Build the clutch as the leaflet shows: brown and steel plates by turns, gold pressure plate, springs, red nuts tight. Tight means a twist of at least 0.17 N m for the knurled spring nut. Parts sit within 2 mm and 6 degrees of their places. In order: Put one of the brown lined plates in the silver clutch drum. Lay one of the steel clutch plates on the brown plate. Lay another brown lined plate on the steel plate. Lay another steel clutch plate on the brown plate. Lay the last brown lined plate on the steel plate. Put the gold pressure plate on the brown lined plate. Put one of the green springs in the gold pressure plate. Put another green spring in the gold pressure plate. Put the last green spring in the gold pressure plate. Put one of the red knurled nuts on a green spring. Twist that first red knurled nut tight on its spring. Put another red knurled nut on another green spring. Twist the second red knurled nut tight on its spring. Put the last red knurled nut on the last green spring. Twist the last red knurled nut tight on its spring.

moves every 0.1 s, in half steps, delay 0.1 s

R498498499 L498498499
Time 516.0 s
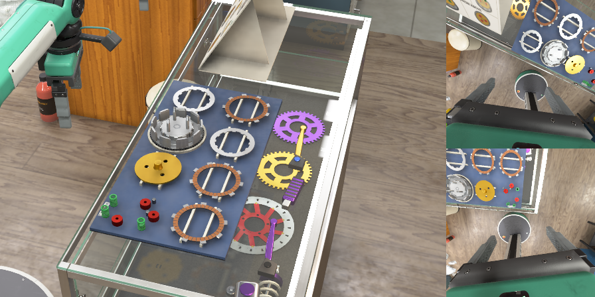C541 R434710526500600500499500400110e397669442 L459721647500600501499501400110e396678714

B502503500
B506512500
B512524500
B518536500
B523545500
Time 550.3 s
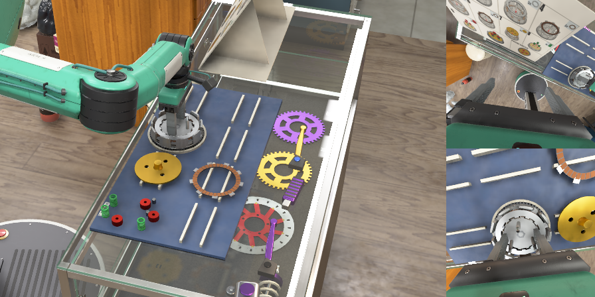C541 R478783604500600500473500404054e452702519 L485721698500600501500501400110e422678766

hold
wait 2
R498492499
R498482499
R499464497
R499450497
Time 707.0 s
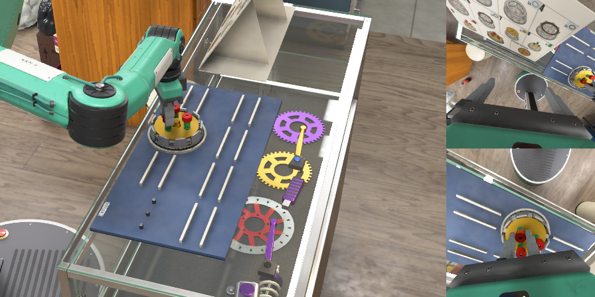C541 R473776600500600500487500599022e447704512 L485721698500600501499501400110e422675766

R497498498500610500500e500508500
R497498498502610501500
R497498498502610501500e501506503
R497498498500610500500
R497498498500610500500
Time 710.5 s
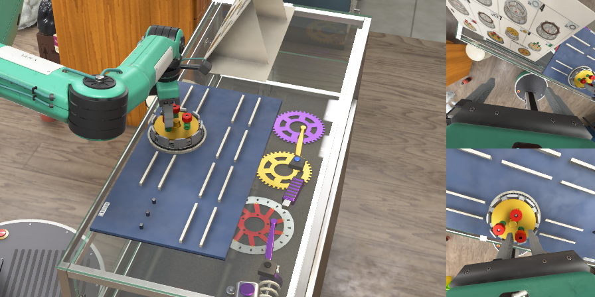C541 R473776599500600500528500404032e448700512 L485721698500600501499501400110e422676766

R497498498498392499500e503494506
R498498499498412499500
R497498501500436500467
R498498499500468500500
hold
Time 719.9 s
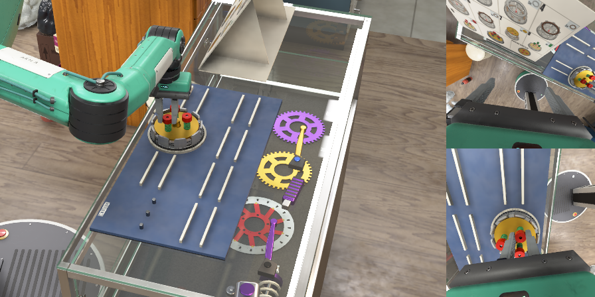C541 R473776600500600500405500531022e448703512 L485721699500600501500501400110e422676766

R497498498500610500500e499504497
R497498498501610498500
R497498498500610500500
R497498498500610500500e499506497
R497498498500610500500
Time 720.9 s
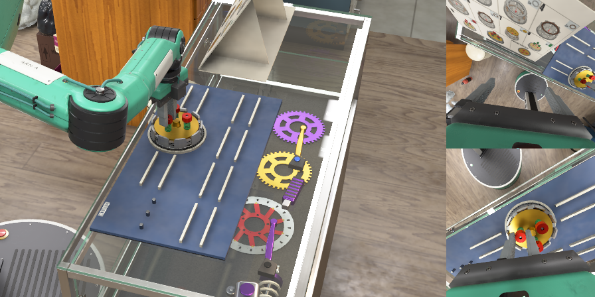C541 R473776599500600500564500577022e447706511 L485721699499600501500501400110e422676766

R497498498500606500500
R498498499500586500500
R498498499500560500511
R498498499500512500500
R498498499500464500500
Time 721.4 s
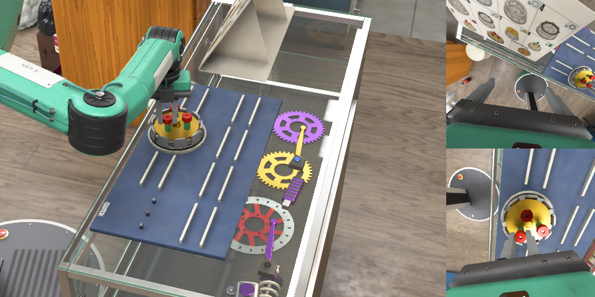C541 R473776599500600500600500502033e447708511 L485721698500600501499501400110e422676766

R498498499500424500500e502490501
R497498501500400500500
R497498501501390498500
R497500498500388500500
R498498496500388500500e502490504
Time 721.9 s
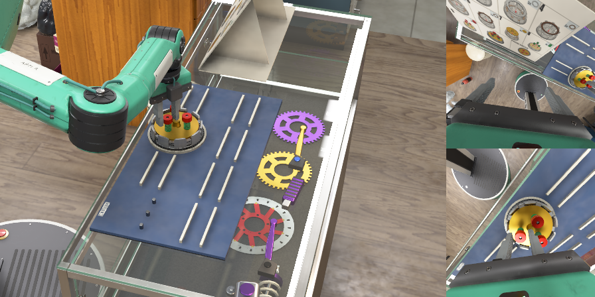C541 R473776600500600500575500566033e447706511 L485721698500600501499501400110e422676766

R498498499500388500500
R497498501501390498500
R498498499501390498500
R497498498500388500500
R497498498500388500500e502488504
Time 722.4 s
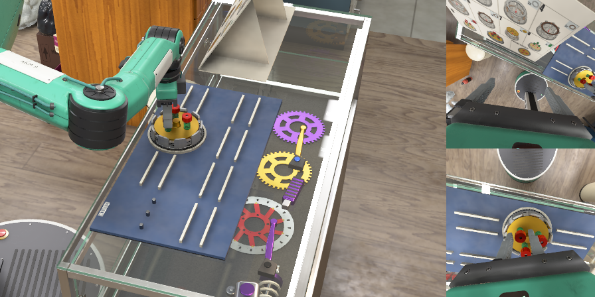C541 R473776600500600500481500598033e447705511 L485721698500600501500501400110e422676766

R498498499500390500500
R498498499498390499500
R498500499500388500500
R498498499500388500500
R497498498501390498500
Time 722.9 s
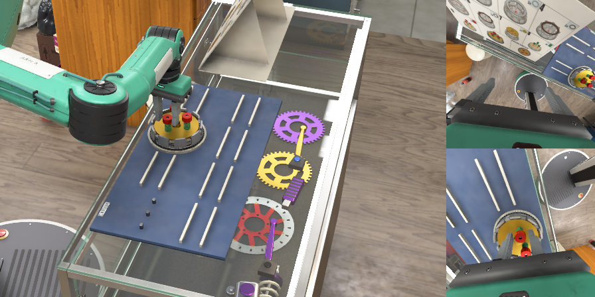C541 R473776600500600500403500523033e448702512 L485721698500600501499501400110e422676766

R497498498501388498500e502494501
R498498499500388500500
R498498499500390500500
R498500499500390500500
R498500499498388499500e502494504
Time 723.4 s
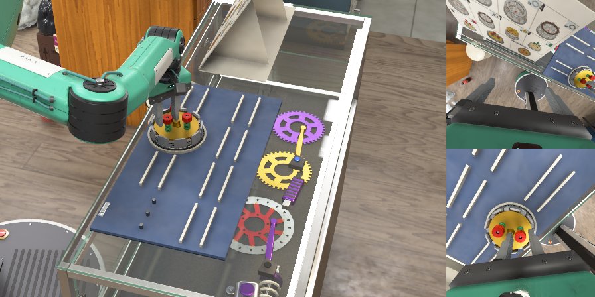C541 R473776599500600500424500435033e448701512 L485721698500600501499501400110e422676766

R498498499498388499500
R498496499500388500500
R497498498500388500500
R497500498500390500500e503494506
R498500499500390500500
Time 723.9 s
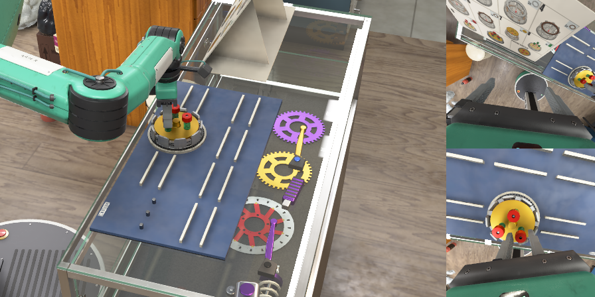C541 R473776599500600500518500402033e448700512 L485721698500600501499501400110e422676766

R498498499500392500500
R497500498500412500500
R498498499498438499467
R498498499500468500500
R498498499500492500500
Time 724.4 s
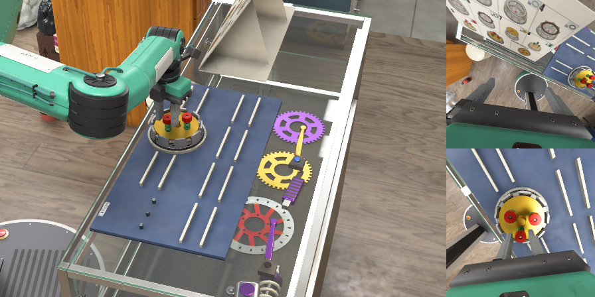C541 R473776600500600500587500452023e448699513 L485721698500600501499501400110e422675766

hold
hold
hold
hold
R498498499501530498500
R498498499501562498500
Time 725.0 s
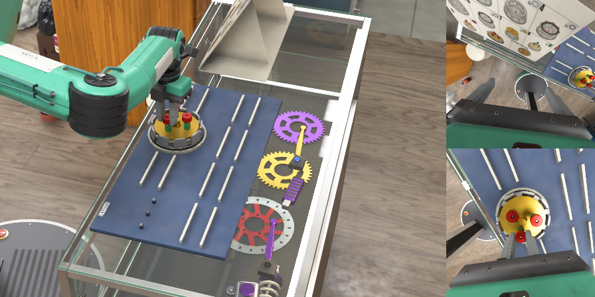C541 R473776600500600500587500450022e448699513 L485721698500600501499501400110e422675766

R498498499500584500500
R497498498500596500500
R498498499500602500500e501502498
R498498499500604500500
R498498499500604500500
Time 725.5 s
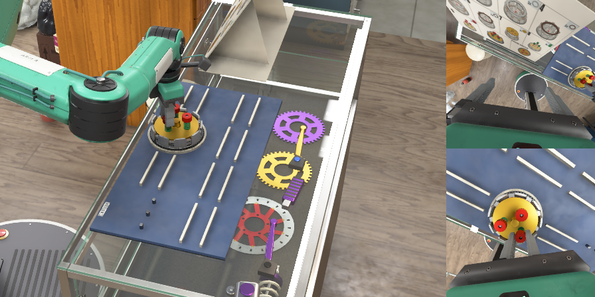C541 R473776600500600500530500404022e448701512 L485721698500600501499501400110e422675766

R498498499500604500500
R498498499500602500500e502500501
R498498499500602500500
R497498498500604500500
R497498498500604500500
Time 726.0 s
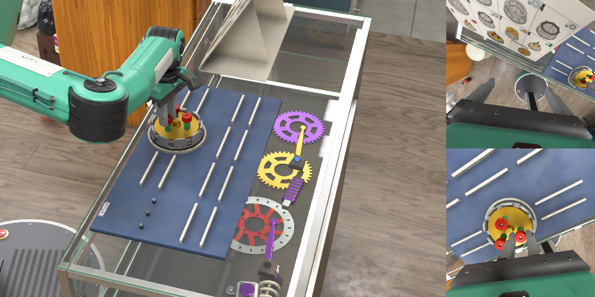C541 R473776600500600500438500421022e448702512 L485721698500600501500501400110e422676766

R498498499500602500500
R498498499500602500500e499504497
R498498499500604500500
R498498499500604500500
R498498499501602498500e498506499
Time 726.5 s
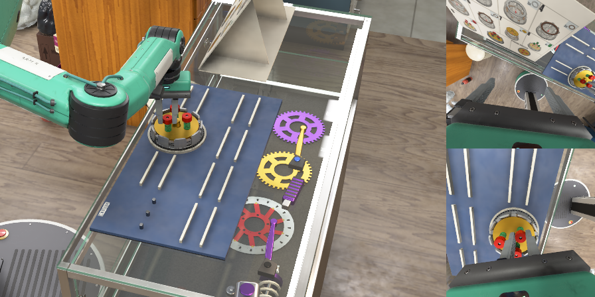C541 R473776599500600500401500516022e448704512 L485721698500600501499501400110e422674766

R498498499501602498500 Le505506496
R498498499501604498500e500506500
R498498499500604500500
R498498499500604500500
R498498499501602498500e500506500
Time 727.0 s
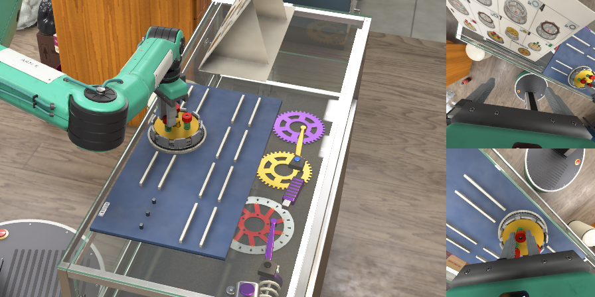C541 R473776600500600500448500585022e447706512 L485721698500600501499501400110e422674766

R498498499500602500500
R497498498500600500500
R498498499500582500500
R498498499501560498500e500502500
R498498499501534498500
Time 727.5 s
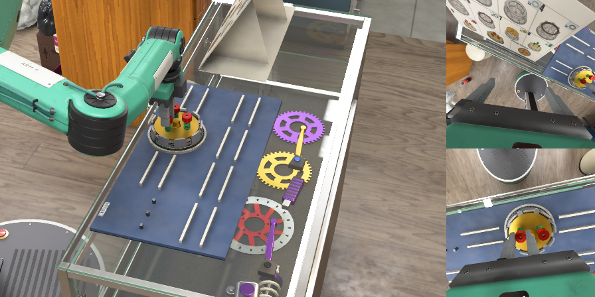C541 R473776599500600500539500592022e447708511 L485721698500600501499501400110e422675766

hold
hold
R498498499502536501500
R498498499502570501500
R498498499500584500500e500506500
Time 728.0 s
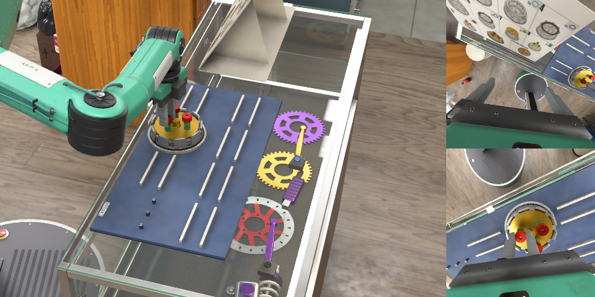C541 R473776599500600500555500583022e447708511 L485721698500600501499501400110e422675766

R498498499500582500500
R497498498500568500500
R498498499500550500517
R498498499500528500500
hold
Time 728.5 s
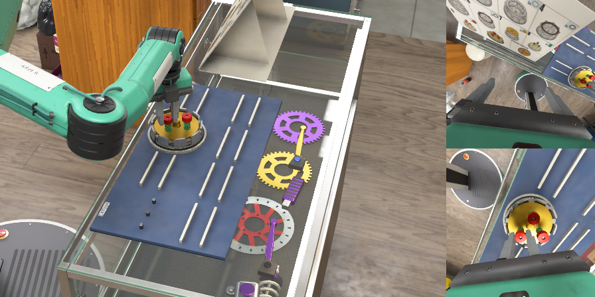C541 R473776599500600500595500531039e447710511 L485721698500600501499501400110e422675766

hold
hold
hold
R497492498
R497482498
R496466500
